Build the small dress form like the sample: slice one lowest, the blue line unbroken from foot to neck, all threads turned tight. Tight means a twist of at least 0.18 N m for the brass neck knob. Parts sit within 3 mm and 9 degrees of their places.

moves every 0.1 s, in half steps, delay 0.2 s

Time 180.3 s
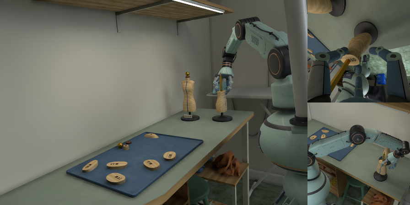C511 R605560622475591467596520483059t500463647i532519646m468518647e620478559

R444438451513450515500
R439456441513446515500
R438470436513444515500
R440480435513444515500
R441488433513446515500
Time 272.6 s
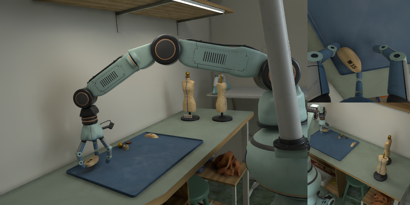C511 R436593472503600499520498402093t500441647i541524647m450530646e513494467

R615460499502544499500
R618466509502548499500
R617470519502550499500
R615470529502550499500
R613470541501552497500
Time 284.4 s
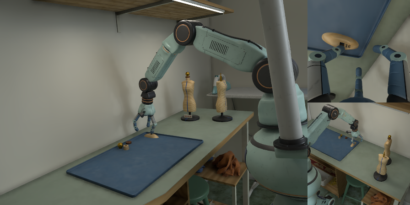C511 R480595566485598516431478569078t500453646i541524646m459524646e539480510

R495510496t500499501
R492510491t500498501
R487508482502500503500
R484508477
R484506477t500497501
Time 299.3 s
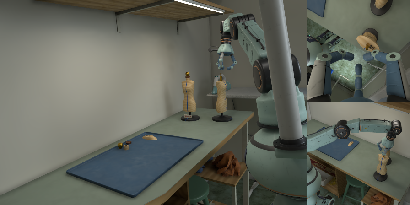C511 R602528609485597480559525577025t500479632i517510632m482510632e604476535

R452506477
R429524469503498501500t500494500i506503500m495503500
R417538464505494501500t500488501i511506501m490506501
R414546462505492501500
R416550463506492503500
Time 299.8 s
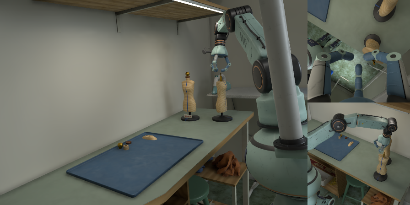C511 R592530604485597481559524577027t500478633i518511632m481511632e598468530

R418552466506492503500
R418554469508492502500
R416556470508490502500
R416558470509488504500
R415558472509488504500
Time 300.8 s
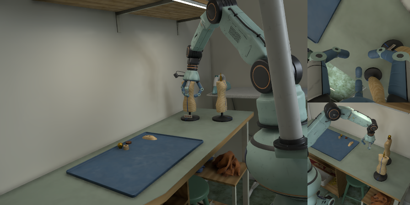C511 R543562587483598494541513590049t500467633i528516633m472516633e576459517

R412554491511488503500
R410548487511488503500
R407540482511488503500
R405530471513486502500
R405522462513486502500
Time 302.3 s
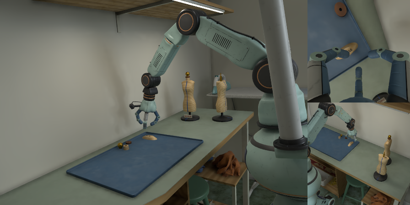C511 R482589555480597514511488599049t500467633i528516633m472516633e543470504

hold
hold
B496500500
B485502500
B474503500
B473503500
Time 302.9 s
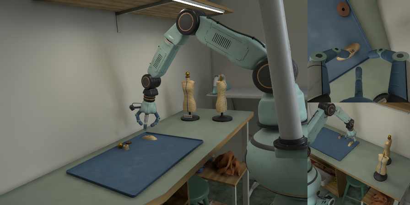C511 R482590554480597514510488599049t500467633i528516633m472516633e543470503

B482502500
hold
hold
hold
hold
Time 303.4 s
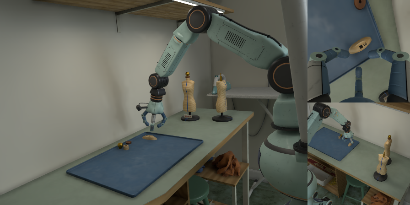C511 R490590547480597515510487599049t500467633i528516633m472516633e550470496

hold
hold
hold
hold
R488512507
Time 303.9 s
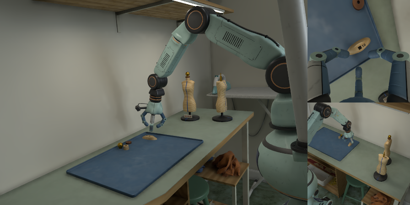C511 R489590548480597514510488599049t500467633i528516633m472516633e550470497

R473526513
R468532516
R469532515
R475536512
R483540510
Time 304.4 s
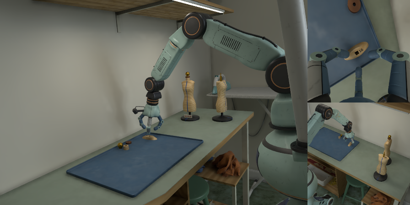C511 R485595550480597514510488599049t500467633i528516633m472516633e547476499

R491534505
R498524501
R500512500
R500510500t500506500i495497500m505497500
Rt500501500i499499500m501499500
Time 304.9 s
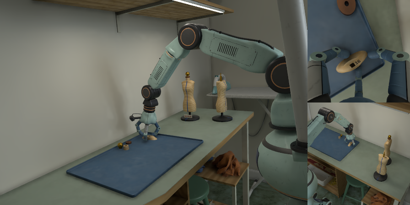C511 R481603552480597514510488599049t500467633i528516633m472516633e543485501

Rt500503499i496498498m504497498
Rt500503499i496498497m504497498
hold
Rt500503500
Rt500503500
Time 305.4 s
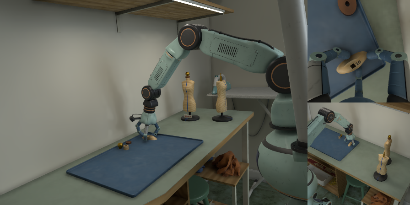C511 R481604552480597514510488599042t500470631i524514632m476514631e543485502

hold
hold
R502500503t500504500i498499500m503497499
R502496503
R501490502t500504500
R500486500
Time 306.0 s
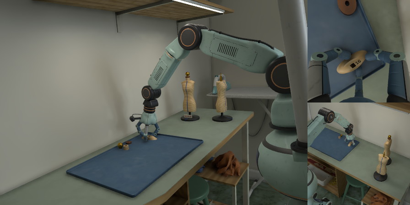C511 R481604552480597514510488599038t500471631i522513630m477514631e543485502

R499484498t500503499i501500501m502497499
R500482500
R500478500
R500478500m502497499
R500486500
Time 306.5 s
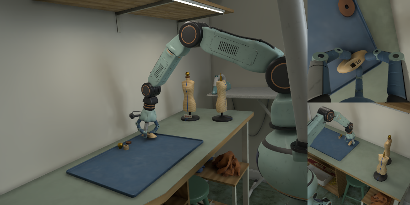C511 R481600552480597514510487599037t500472632i521512631m477515632e544483501

hold
hold
hold
Rt500502500i499500500m502499500
Rt500504501i497499501m503499501
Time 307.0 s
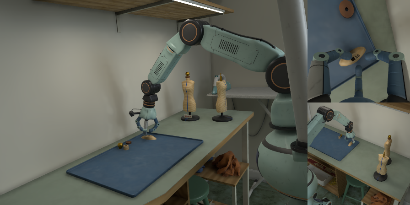C511 R481597552480597514510488599034t500474631i521512631m479512631e544481500

hold
Rt500501501i500500501m500500501
Rt500501499i498499499m502499499
Rt500501499i498498499m503498499
Rt500498500i501500500m499500500
Rt500492501i507504501m493504501
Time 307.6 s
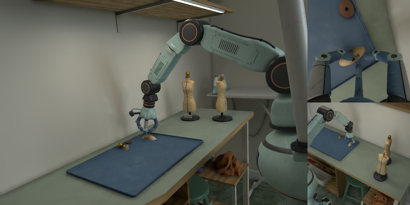C511 R481597552480597514510488599027t500478632i519511632m482511632e544481500

Rt500490502i510506502m489506502
hold
Rt500496501i505503501
hold
Rt500499500
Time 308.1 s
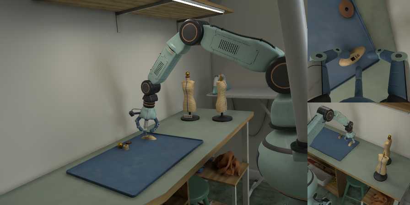C511 R481597552480597514510488599046t500469633i527515633m473515633e544481500

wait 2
R497498502500496500500
R494498501500494500500
R494516501
R497534502
R498536501
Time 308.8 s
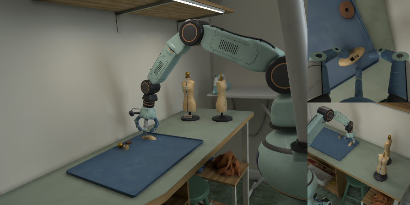C511 R480597552480597514508487599049t500468633i528516633m472516633e544481500

R500524500
R500514500
R500508500
hold
Rt500506500i495497499m505497500
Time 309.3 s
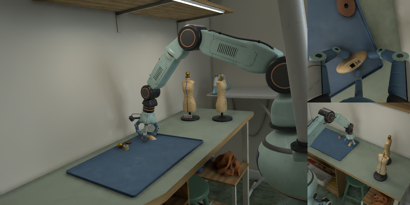C511 R479603552480597514508488599048t500468633i528516633m472516633e543486502

Rt500503501i497499500m503498500
Rt500503499i496497498m505497498
Rt500506497i492495495m508495496
Rt500508496i490494493m510494494
Ri492496495
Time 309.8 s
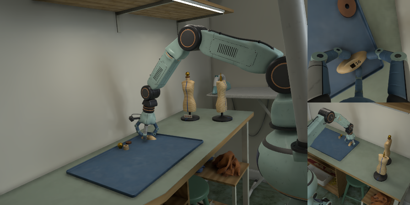C511 R479604552480597513508488599042t500471632i525514633m475515632e542486502

Rt500509498i494497498m509492496
Rt500509498m507490496
Rt500510498m507489496
hold
R501500502
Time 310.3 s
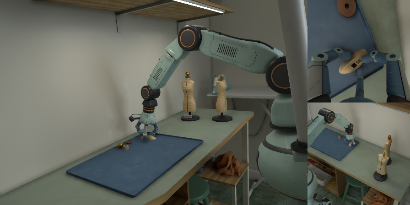C511 R479604552479597514508488599030t500472632i514508627m481516631e542486502

R501496502
R501490502m506488494
R500486500t500508496i501501501m504488495
R500484500t500506496i502501502m503489496
R500484500t500503498i505503503m499494499
R500490500t500503500i501501503m504498500
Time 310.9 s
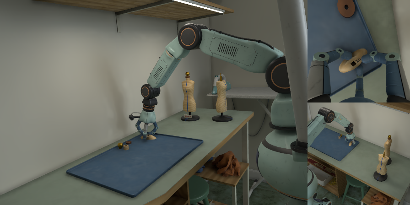C511 R480601552479597514508488599027t500475632i514508627m481514631e543484501

Rt500503501i499499501m504501501
Rt500501502i501500503m500503503
Rt500501501i500500501m500501501
Rt500493502i508504502m492505502
Rt500487502i512507502m488507502
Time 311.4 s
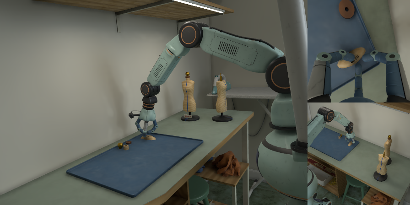C511 R480599552480597514508488599020t500481631i515509630m485508630e544483501

Rt500488501
hold
hold
hold
hold
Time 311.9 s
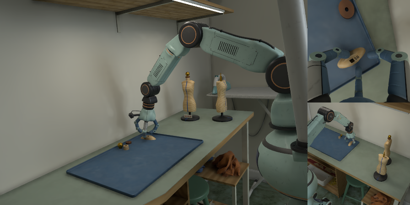C511 R480599552480597514508488599047t500468633i527516633m473515633e544483501

hold
R496506498502496492500t500502500i498499499m502499499
R495514496504494486500t500503499i496498498m504498498
R496518498503496489500t500501500i499499500m502499500
R500516500i501500500m499501500
R500508500t500499500
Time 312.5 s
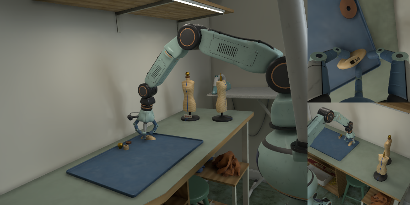C511 R479601552485598515504486599044t500469633i526515632m474515632e542485500

R502504499i501501500
R500502500
hold
hold
Rt500505500i495497500m505497500
Rt500511500i490494500m510494500
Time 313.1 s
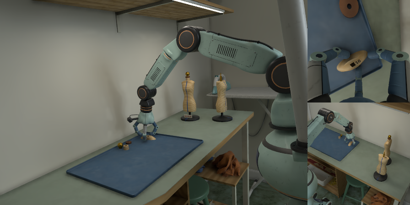C511 R479603552486598515504485599047t500469632i527516633m472516633e541487501

hold
Rt500502500i495497500m502499500
Rt500501498i500500498m503497497
Rt500503497i499499498m505495496
Rt500503498
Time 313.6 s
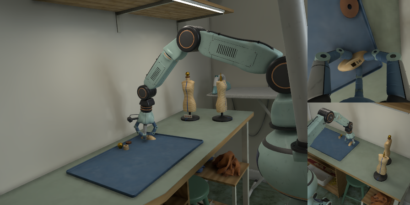C511 R479603552486598515504485599034t500474634i518511633m477515634e541487500

hold
hold
R500500500505500497500
R500500500510500494500
R501498497513500490500
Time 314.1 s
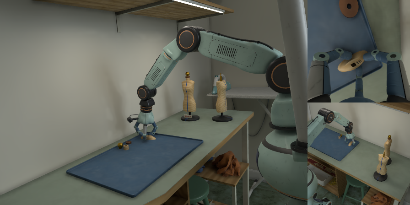C511 R479603552486598516504485599033t500474633i518510631m477515633e541487501

R499498498515500489500
R497496499516498491500
R497496499517498490500
R499498498517500490500
R499498498517500490500
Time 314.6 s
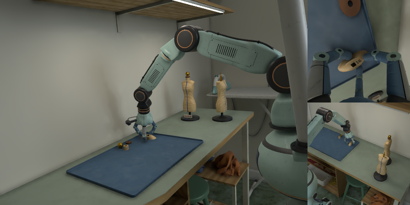C511 R479602552494596528501472596033t500474633i518510631m478515633e538487497

R500500500510500494500
hold
Rm503495498
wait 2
R505504504502502499500
R509504508502506499500
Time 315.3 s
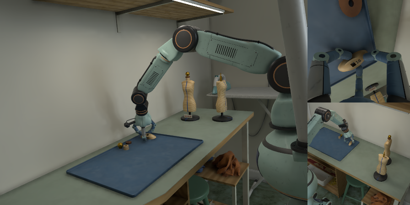C511 R479601552499593537500463593033t500474633i518510631m478515633e536487494

R514504513500508500500
R516504516500510500500
R517504518502510499500
R519504517502510499500
R519504517500508500500m502494498
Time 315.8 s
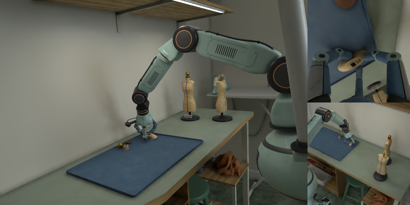C511 R481601554501593537505463593033t500474633i518510631m478514633e537487495

R517504518500506500500
R516504516
R512504514
R510504510
R508504507
